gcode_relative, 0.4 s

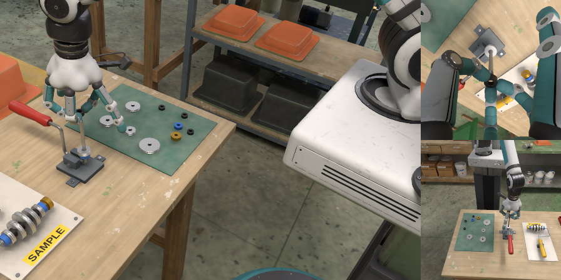R 589 275 163, 0 0 -100, -1 100 0, 14, tips 0 -15 132, 91 -30 145, 9 12 132, -9 12 132, -91 -29 145. Base. Camera 27 708 709, 37 -66 -65, -81 -57 12

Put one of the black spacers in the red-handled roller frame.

G91 G1 X-0.6 Y-0.5 Z-32.3 A0.0 B0.0 C0.0 S0.2
